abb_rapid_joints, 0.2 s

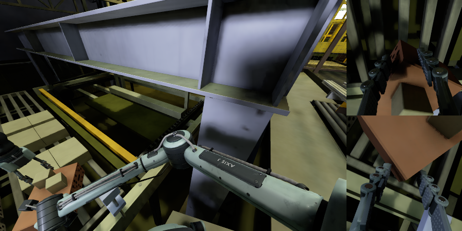R joints 66 -21 -109 78 39 -58 56, 390 357 354, 34 44 -83, 86 -51 8, 49. L joints 73 62 -97 54 -73 70 46, 562 542 355, 0 -17 -99, 86 -51 9, 49. Torso joints 22. Camera 158 -14 902, 82 -15 -55, -17 -98 0
T_ROB_R: MoveAbsJ [66.4,-20.6,-108.7,77.8,38.5,-58.3,56.5], vmax, fine, tool0;
T_ROB_R: g_MoveTo 49.1;
T_ROB_L: MoveAbsJ [73.4,61.7,-97.1,53.6,-73.0,69.6,46.4], vmax, fine, tool0;
T_ROB_L: g_MoveTo 48.8;
Set_torso [22.2];

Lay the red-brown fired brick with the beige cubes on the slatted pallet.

T_ROB_R: MoveAbsJ [62.3,-20.1,-108.2,75.1,31.8,-56.4,57.0], vmax, fine, tool0;
T_ROB_R: g_MoveTo 45.4;
T_ROB_L: MoveAbsJ [71.1,60.0,-96.8,51.3,-70.6,70.3,43.8], vmax, fine, tool0;
T_ROB_L: g_MoveTo 45.5;
Set_torso [23.5];
